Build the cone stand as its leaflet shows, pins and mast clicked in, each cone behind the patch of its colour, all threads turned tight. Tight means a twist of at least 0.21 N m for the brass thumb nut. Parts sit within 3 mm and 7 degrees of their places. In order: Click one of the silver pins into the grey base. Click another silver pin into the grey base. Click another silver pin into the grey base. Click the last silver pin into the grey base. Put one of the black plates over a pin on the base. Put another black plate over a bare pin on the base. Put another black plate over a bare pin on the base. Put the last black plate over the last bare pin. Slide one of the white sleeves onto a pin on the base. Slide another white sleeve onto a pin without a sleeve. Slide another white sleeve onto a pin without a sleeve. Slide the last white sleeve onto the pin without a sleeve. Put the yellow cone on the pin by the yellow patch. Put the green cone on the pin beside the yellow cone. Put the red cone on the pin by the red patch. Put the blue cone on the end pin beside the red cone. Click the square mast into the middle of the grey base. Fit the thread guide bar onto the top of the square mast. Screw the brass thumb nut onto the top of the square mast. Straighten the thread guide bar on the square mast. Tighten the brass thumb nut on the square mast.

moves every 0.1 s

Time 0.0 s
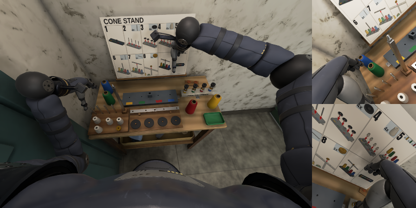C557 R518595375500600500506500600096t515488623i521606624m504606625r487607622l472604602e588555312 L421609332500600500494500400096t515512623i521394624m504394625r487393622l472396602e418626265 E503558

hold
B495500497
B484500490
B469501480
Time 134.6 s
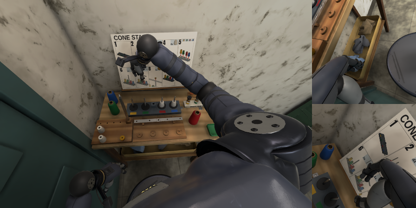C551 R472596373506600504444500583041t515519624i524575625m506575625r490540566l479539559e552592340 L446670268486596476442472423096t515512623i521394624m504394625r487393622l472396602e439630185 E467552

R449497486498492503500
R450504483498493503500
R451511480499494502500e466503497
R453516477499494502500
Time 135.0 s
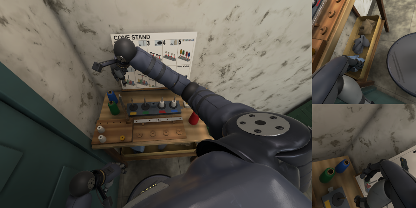C551 R450599365503600502436501577041t515519624i524575625m506575625r490540566l479539559e535592340 L446670268486596476442472423096t515512623i521394624m504394625r487393622l472396602e439630185 E467552

R457520474499495502500
R460525472499496502500
R463528471499497502500
R466530471499498501500
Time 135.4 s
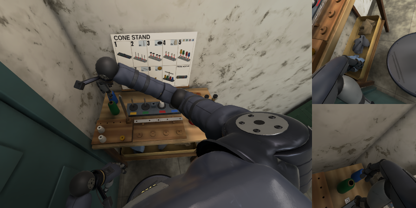C551 R435608355501600500432501573041t515519624i524575625m506575625r490540566l479539559e523597335 L446670268486596476442472423096t515512623i521394624m504394625r487393622l472396602e439630185 E467552

R470533469
R472535469500499501500
R475537469
R478539469
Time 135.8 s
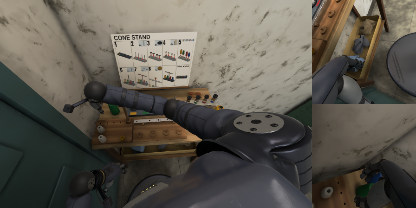C551 R422623342500600499431501572041t515519624i524575625m506575625r490540566l479539559e515604327 L446670268486596476442472423096t515512623i521394624m504394625r487393622l472396602e439630185 E467552

R482542471e492515482
R486543474
R491539482
R495531489
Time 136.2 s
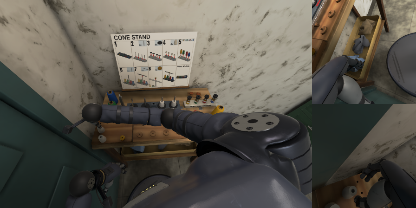C551 R416640331500600500431501572041t515519624i524575625m506575625r490540566l479539559e512610320 L446670268486596476442472423096t515512623i521394624m504394625r487393622l472396602e439630185 E467552

R498517495
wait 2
R500500501
hold
R500501500t500503500i500497500m500497500
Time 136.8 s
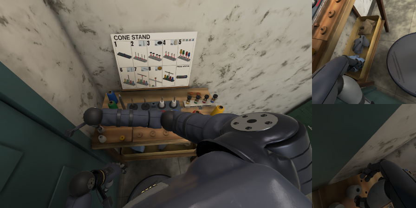C551 R415645330500600500431500572041t515519624i524575625m506575625r490540566l479539559e512611318 L446670268486596476442472423096t515512623i521394624m504394625r487393622l472396602e439630185 E467552

R501504499t501504500i499498500r500500499
R502509498t500502500i500497500r499500500
R502514499t500503500i500498500m500498500
R501518500t500499500i501500500m500499500
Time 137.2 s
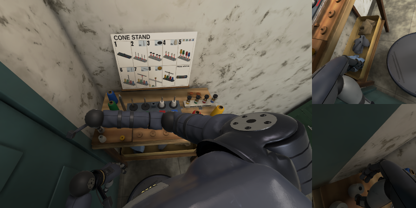C551 R416648329500600500431500572035t515522624i524572625m506572625r490540566l479539559e513612317 L446670268486596476442472423096t515512623i521394624m504394625r487393622l472396602e439630185 E467552

R501516500t500500501i499500500
R501512499t500499500i499500500r501500500
R500506500
R500502500
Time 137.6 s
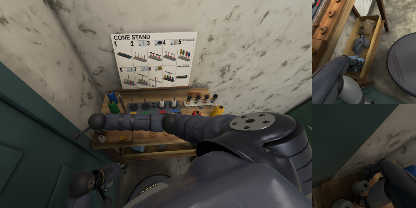C551 R416654329500600499431501572035t515522624i523572625m506571625r490540566l478539559e514614315 L446670268486596476442472423096t515512623i521394624m504394625r487393622l472396602e439630185 E467552

Ri501500500
hold
Rt500504500i500496500m500495500
Rt500505500i500495500
Ri500495500m500495500
Rt500504500i500495500m500495500
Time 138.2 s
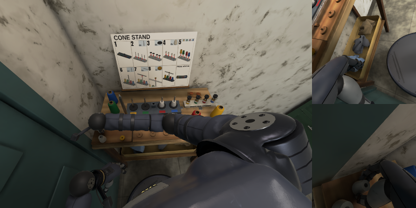C551 R416654329500600500431500572027t515525624i524567625m506567626r490540566l479539559e514614315 L446670268486596476442472423096t515512623i521394624m504394625r487393622l472396602e439630185 E467552

Rt500499500i500495500m500494500
Rt500501500i500499500m500499500
Rt501507498i500499499m500499498r500500499l500500499
Rt501513497i499498499m500498498r500500497l501500497
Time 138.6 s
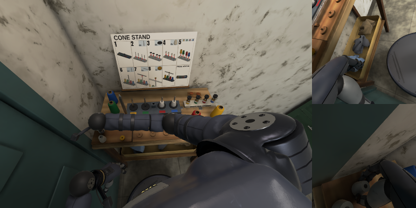C551 R416654329500600500431500572025t515525624i524565626m506565626r490540566l479539559e514614316 L446670268486596476442472423096t515512623i521394624m504394625r487393622l472396602e439630185 E467552

R500498500t501513497i499496499m500496498
R500490500t501511498i499494498m500494498r500500497l501501497
R500479502t501510498i499493498r500500497
R501466510l500500498e497487514
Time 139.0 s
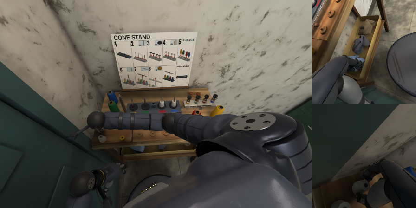C551 R416650330500600500431500572023t515527624i524565625m506565625r491540562l479540555e514613316 L446670268486596476442472423096t515512623i521394624m504394625r487393622l472396602e439630185 E467552

R502458520i499495499r500500497l500500498
R506456529
R510459534r499500497l500501498
R516462537500502500500
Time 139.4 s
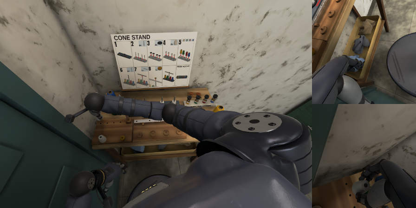C551 R419632341500600500431500572023t515527624i524566625m506565625r490540559l479540553e514606325 L446670268486596476442472423096t515512623i521394624m504394625r487393622l472396602e439630185 E467552

R520466538500503500500
R526471538500505500500r500501499l500501499
R532475537500507499500
R538481534500509499500e526491515
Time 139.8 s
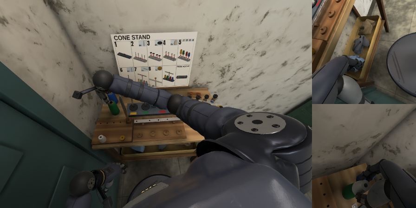C551 R429619357500600500436500577023t515527624i524566625m506565625r490541557l478541552e520600332 L446670268486596476442472423096t515512623i521394624m504394625r487393622l472396602e439630185 E467552

R542486531500510500500r500501499l500501499e531494513
R547493527500511500500
R550499522500511500500
R552505517500510500500r500502499
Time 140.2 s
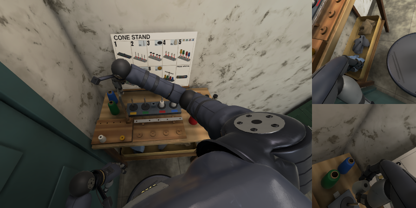C551 R449615369500600500449500586023t515527624i524566625m506565625r490542556l478542551e535599336 L446670268486596476442472423096t515512623i521394624m504394625r487393622l472396602e439630185 E467552

R552511512500508499500
R552517507500506499500
R548521504500505500500
R537523501
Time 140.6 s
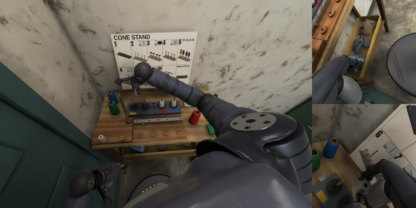C551 R469620372500600500457500591023t515527624i524566625m506565625r490543556l478542551e555602332 L446670268486596476442472423096t515512623i521394624m504394625r487393622l472396602e439630185 E467552

R525522500e529501491
R512514499500500499500
hold
hold
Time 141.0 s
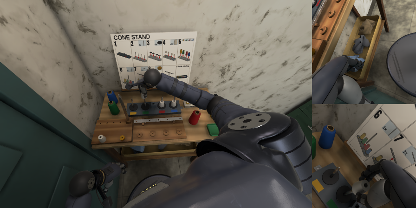C551 R478628372500600500459500591023t515527624i524566625m506565625r490543556l478542551e563602329 L446670268486596476442472423096t515512623i521394624m504394625r487393622l472396602e439630185 E467552

hold
R501502500
R502504500
R502506500
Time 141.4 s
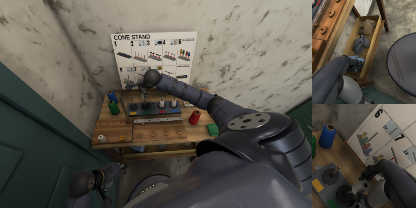C551 R478628372500600500459500591023t515527624i524566625m506565625r490543556l478542551e563603329 L446670268486596476442472423096t515512623i521394624m504394625r487393622l472396602e439630185 E467552

R502508499
R501508499
R500505500
hold
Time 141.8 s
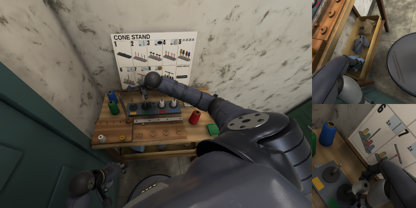C551 R479631372500600500459500591023t515527624i524566625m506565625r490543556l478542551e564603328 L446670268486596476442472423096t515512623i521394624m504394625r487393622l472396602e439630185 E467552

R500501500
hold
hold
hold
hold
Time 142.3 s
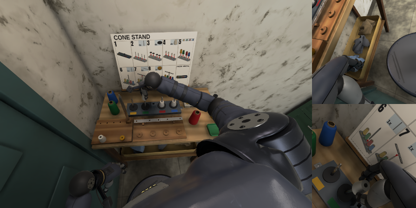C551 R479632372500600500459500591023t515527624i524566625m506565625r490543556l478542551e564603328 L446670268486596476442472423096t515512623i521394624m504394625r487393622l472396602e439630185 E467552

R500506500
R500513500
R499522500
R499529500
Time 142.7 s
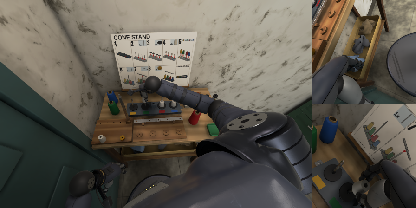C551 R478639372501600500459501591023t515527624i524566625m506565625r490543556l478542551e564605327 L446670268486596476442472423096t515512623i521394624m504394625r487393622l472396602e439630185 E467552

R500532500
R500530499
R500523499
R500515500
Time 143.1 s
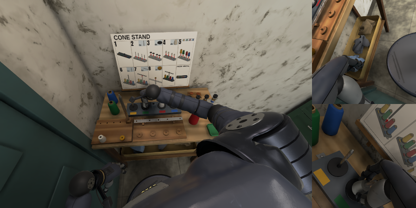C551 R478650372501600500459501591023t515527624i524566625m506565625r490543556l478542551e565608323 L446670268486596476442472423096t515512623i521394624m504394625r487393622l472396602e439630185 E467552

R500507500
hold
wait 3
R500500500t500508498i500496499m500497499
R500501500t500503500i500499500m500499500
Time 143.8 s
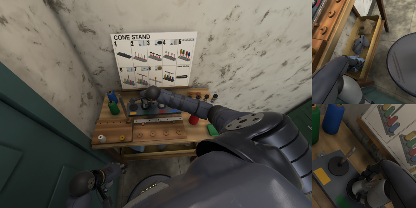C551 R478651372500600500459500591024t515527624i524566625m506565625r490543556l478542551e565609322 L446670268486596476442472423096t515512623i521394624m504394625r487393622l472396602e439630185 E467552

R500500500t500499500i500501500m500501500
R500497500t500498500i500502500m500502500
R500486500t500497500i500503500m500503500
R500473500t500496500i500504500m500504500
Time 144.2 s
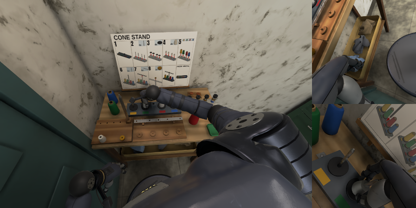C551 R478649372500600500459500591028t515524624i524568625m507567625r490543556l478542551e565609323 L446670268486596476442472423096t515512623i521394624m504394625r487393622l472396602e439630185 E467552

R500459499500499500500t500494500i500507500m500508500r500498504l501498503e502486512
R501450496500498500500l501497504e502483515
R504447491501497499500r500498507l500499504
R507449486500496499500r500500504l500499502
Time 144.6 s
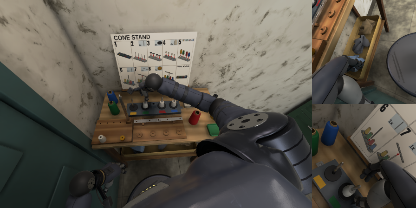C551 R479630370501600501457500590041t515519624i524575626m507575625r490541560l478540555e566603328 L446670268486596476442472423096t515512623i521394624m504394625r487393622l472396602e439630185 E467552

R509452478500494499500r500500504l500500502
R510457469500492498500
R508467460501488498500r500500502l500500502
R504477453502485497500r500500502
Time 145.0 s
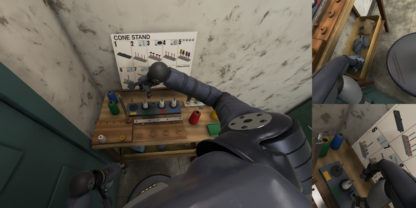C551 R483611358502600502446499584042t515518624i524575626m507575625r490541564l478540557e568597331 L446670268486596476442472423096t515512623i521394624m504394625r487393622l472396602e439630185 E467552

R497490450502483497500l500500502
R489500451502482497500r500499501
R479510454501481497500l501500501
R470515458501482497500l501500501
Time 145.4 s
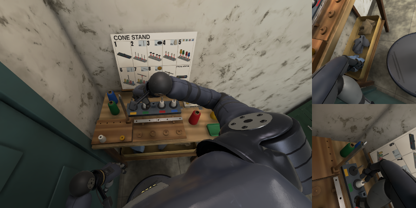C551 R480610340505600507428499570042t515518624i524575625m507575625r490540566l478540559e565599331 L446670268486596476442472423096t515512623i521394624m504394625r487393622l472396602e439630185 E467552

R463519464502485498500
R459521469502488499500
R456523474501490499500
R455523478501492499500e461511494
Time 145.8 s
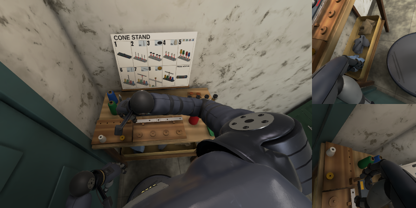C551 R462619324507599511414500552042t515518624i524575625m507575625r490540566l479540559e548607329 L446670268486596476442472423096t515512623i521394624m504394625r487393622l472396602e439630185 E467552

R453522483501494500500e461509494
R452523487501495501500e462508491
R451524490501496500500
R452524492
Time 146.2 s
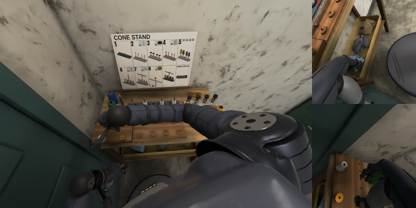C551 R444628318507599513411500545042t515518624i524575626m507575625r490540566l479540559e531610326 L446670268486596476442472423096t515512623i521394624m504394625r487393622l472396602e439630185 E467552

R453527494500499501500
R456529497
R467529500
R480526501
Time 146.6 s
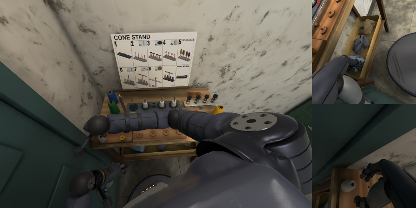C551 R425639316507599513410500544042t515518624i524575626m507575625r490540566l479540559e518612320 L446670268486596476442472423096t515512623i521394624m504394625r487393622l472396602e439630185 E467552

R491516501
hold
hold
R501500500
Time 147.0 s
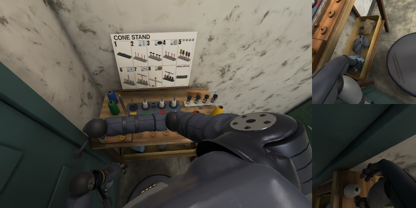C551 R421645316506599513410500544042t515518624i524575626m507575625r490540566l479540559e517613318 L446670268486596476442472423096t515512623i521394624m504394625r487393622l472396602e439630185 E467552

hold
hold
hold
R501500501
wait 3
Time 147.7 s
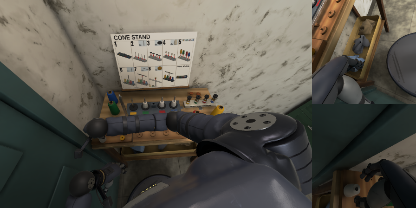C551 R421645316506599513410500544042t515518624i524575626m507575625r490540566l479540559e517613318 L446670268486596476442472423096t515512623i521394624m504394625r487393622l472396602e439630185 E467552

R501504498t500502500i499498500m500499500
R502509497t501507499i499496499m500497499r500500499l500500499
R502515497t500502500i500499500m500499500r499500500l500499500
R501517499t500505499i500498499m500497499r500500499
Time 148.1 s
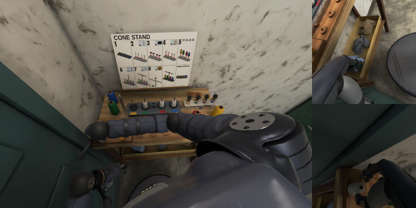C551 R422650315506599513410500544036t515522624i524572625m507573625r490540566l479539559e518614317 L446670268486596476442472423096t515512623i521394624m504394625r487393622l472396602e439630185 E467552

R500515500t500500501i500500501m500499500r500500501
R500511500t500504500i500498500m500497500r500500499l500500499e502500500
R500506499t500501500i500500501m500500501r500501500l500501500
Rt500498500l500500501
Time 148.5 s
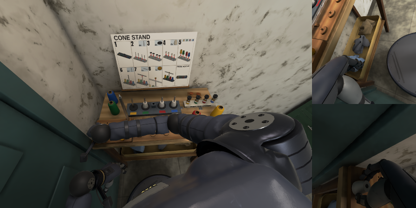C551 R422654315506599513410500544031t515525624i523571625m507571625r490540565l479539559e519615317 L446670268486596476442472423096t515512623i521394624m504394625r487393622l472396602e439630185 E467552

R500500500i500501500r500500501
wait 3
Rt500505500i500495500m500494500
hold
Ri500495500m500494500
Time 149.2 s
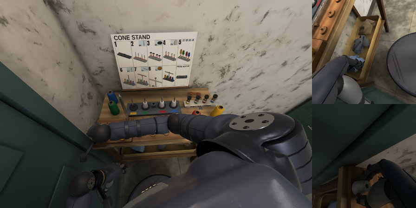C551 R422654315506599513410500544027t515526624i524568626m507568626r490540566l478539560e519615317 L446670268486596476442472423096t515512623i521394624m504394625r487393622l472396602e439630185 E467552

Rt500504500i500495500m500494500
Rt500499500i500494500m500499499
Rt500501500i500499500m500498499
Rt500507498i500499499m500497498r500500499l500500499
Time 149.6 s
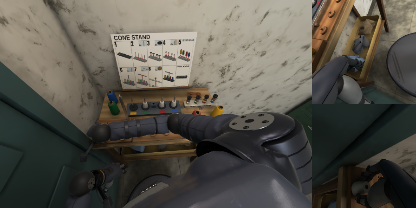C551 R422654315506599513410500544026t515524625i524565626m507565625r490540566l478539560e519615317 L446670268486596476442472423096t515512623i521394624m504394625r487393622l472396602e439630185 E467552

Rt501511498i499498499m500495499r500500497l501500497
R500495500t501509498
R500485501i499496499r500500497l501501497
R498474508m499495498r500500497l501501497
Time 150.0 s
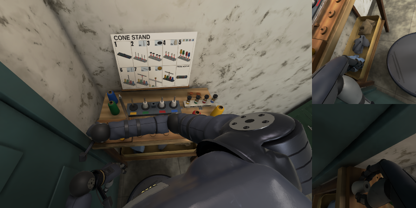C551 R422652315506599513410500544024t515527624i523566626m507565626r490540564l479539557e519614317 L446670268486596476442472423096t515512623i521394624m504394625r487393622l472396602e439630185 E467552

R495466519t500508498r500500497
R494461530t500509498r500500497l500500498
R496461538m500495498r500500497l500500498
R500463542l500500498
